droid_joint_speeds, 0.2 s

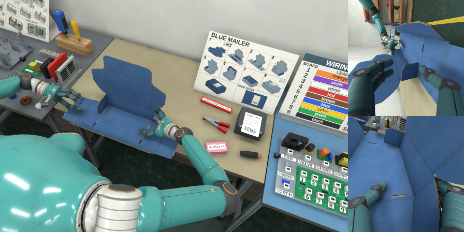R joints 45 57 -56 97 119 -23 3, 492 -86 832, 33 84 -44, 92 -19 34, 80, tips 0 -49 145, 12 48 147, -12 49 147. L joints 26 66 -31 92 143 -60 -96, 420 216 885, 10 -95 -30, -3 30 -95, 53, tips 0 36 146, 12 -35 147, -12 -34 147. Torso joints 473. Base. Camera -74 -380 1734, 57 17 -80, 36 -93 5

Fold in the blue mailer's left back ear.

[0.00, 0.00, 0.00, 0.00, 0.00, 0.00, 0.00, 0.37, 0.000, 0.061, 0.001, 0.000, -0.022, 0.000, 0.000, -0.018, 0.000, -0.62, 0.22, 0.35, 0.43, 0.03, -0.15, -0.17, 0.49, 0.000, 0.015, 0.000, 0.000, -0.014, 0.000, 0.000, -0.018, 0.000, 0.000, 0.000, 0.000, 0.00]
